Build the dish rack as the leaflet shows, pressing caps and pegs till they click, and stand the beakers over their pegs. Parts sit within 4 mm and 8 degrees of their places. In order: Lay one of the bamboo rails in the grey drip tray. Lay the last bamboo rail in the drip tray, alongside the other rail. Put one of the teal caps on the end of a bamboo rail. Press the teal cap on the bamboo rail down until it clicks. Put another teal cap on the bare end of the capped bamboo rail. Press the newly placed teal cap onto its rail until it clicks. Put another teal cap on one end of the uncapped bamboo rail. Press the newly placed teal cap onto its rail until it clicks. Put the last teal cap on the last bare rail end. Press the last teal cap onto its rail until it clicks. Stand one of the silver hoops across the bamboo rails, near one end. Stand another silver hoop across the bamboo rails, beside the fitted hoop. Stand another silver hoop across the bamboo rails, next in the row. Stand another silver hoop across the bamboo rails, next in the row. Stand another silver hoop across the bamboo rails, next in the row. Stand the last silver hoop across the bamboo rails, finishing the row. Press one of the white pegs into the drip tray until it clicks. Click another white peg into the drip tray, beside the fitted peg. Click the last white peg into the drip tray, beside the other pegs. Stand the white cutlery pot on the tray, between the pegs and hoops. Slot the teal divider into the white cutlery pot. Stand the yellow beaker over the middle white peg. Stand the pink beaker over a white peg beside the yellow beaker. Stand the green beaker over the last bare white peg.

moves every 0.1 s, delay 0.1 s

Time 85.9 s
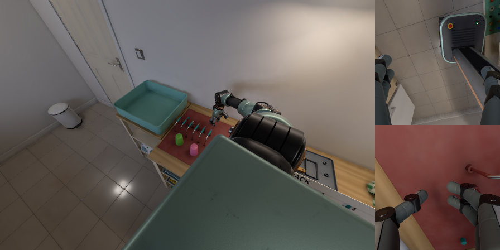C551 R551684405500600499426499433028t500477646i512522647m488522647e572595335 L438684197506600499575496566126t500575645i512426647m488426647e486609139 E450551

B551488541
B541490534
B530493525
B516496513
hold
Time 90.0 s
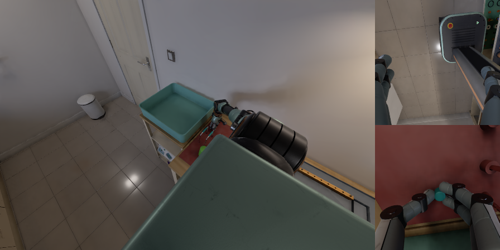C551 R552700405500600500426500433007t500488645i512511647m488514647e561604335 L439684196506600499575496566126t500575645i512426647m488426647e487608138 E450551

hold
hold
R499499499
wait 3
R500491500
R500482500
R499474501500499500500
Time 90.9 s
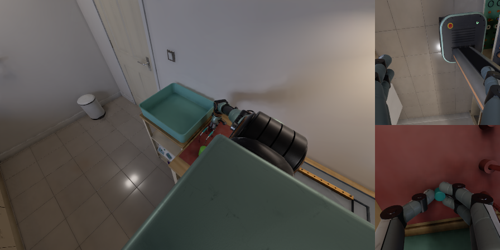C551 R552699405500600500426500433007t500488646i512511647m488514647e561604335 L439684196506600499575496566126t500575645i512426647m488426647e487608138 E450551

R497471503500497500500
R494475510500493500500
R492485516500490500500
R492493516500491500500
R492497512500492500500
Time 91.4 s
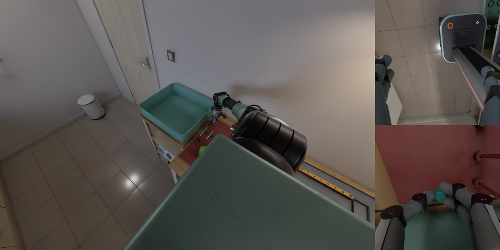C551 R550687410500600500432500427007t500488646i512511647m488514647e564599337 L439684196506600500575496566126t500575645i512426647m488426647e487608139 E450551

R495499506
hold
R501498499
hold
hold
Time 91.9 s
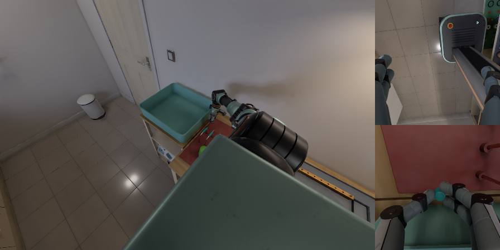C551 R548687413500600500437500422007t500488646i512511647m488514647e559600339 L439684196506600499575496566126t500575645i512426647m488426647e487608138 E450551

hold
B496501496
B486506484
B472513468
B459519455
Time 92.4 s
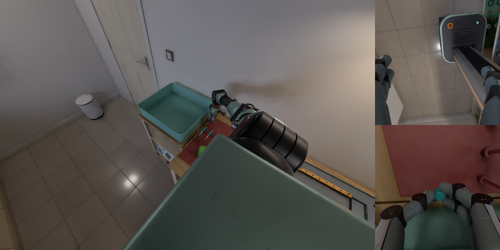C551 R549687412500600500437500422007t500488646i512511647m488514647e560599337 L440684195507600499575496566126t500575645i512426647m488426647e488608136 E450551

B450523446
B448524443
Rm500494498 B453522448
B462518458
B477511473
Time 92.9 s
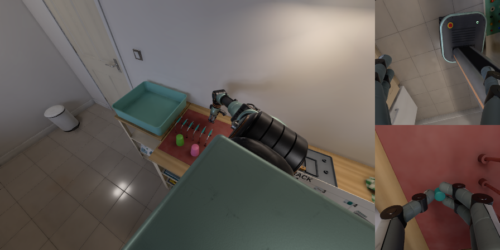C551 R548686413500600501437500422007t500488646i512511647m488514647e561600337 L439684196506600500575496566126t500575645i512426647m488426647e485608137 E450551

B489504486
Ri500496499 B490499486
Rt500506498 B478496472
B462495454
B451495442
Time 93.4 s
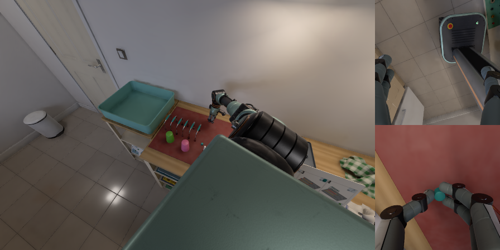C551 R549687413500600500437500422007t500488646i512511647m488514647e564600337 L440684196507600499575495566126t500575645i512426647m488426647e490608137 E450551

Rm500493497 B447495439
Rt500507497i500495498 B451495444
B462496455
B477498471
hold
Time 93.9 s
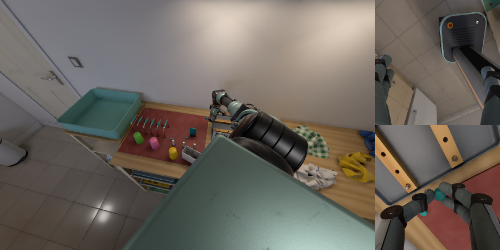C551 R546687414499600501437500422007t500488646i512510647m488513646e555600341 L437684197505600500575496566126t500575645i512426647m488426647e482608140 E450551

hold
hold
hold
hold
hold
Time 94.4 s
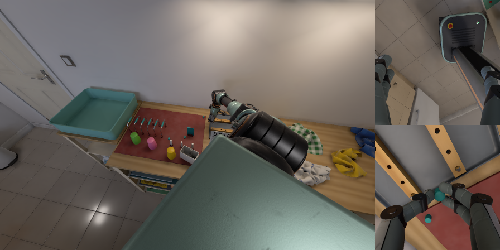C551 R549687412500600500437500422007t500488646i512510647m488513646e561600338 L440684196507600499575496566126t500575645i512426647m488426647e489608137 E450551

hold
hold
hold
hold
R500492494
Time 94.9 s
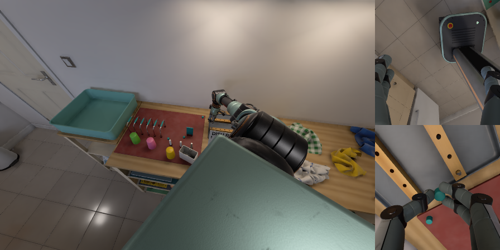C551 R548687413500600500437500422007t500488646i512510647m488513646e559600339 L439684196506600499575496566126t500575645i512426647m488426647e487608138 E450551

R500487486
R499491476
R498501470
R497510478
R498514490499499500500
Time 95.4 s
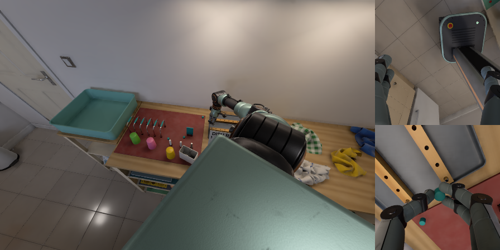C551 R547685405500600501437501422007t500488646i512510647m488513646e571597334 L439684196506600499575496566126t500575645i512426647m488426647e487608139 E450551

R498510498
R499504499
hold
hold
hold
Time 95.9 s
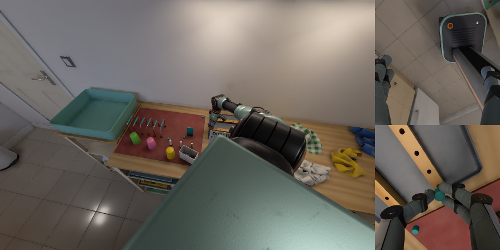C551 R547689402500600500438500421007t500488646i512510647m488513646e571600333 L439684196506600499575496566126t500575645i512426647m488426647e487608138 E450551

hold
R500502500
R500506500
R500507499
R500506499
